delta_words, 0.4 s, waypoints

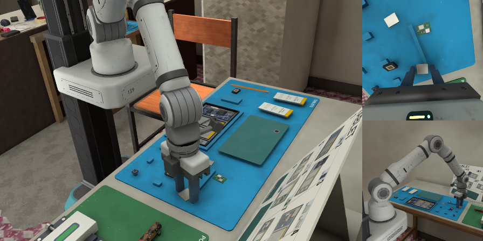R -20 556 582, 0 100 0, 63 0 -78, 40. Base. Camera 568, -3 53 85, 100 6 0

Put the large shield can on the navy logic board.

R right 0 close 14 B500500500
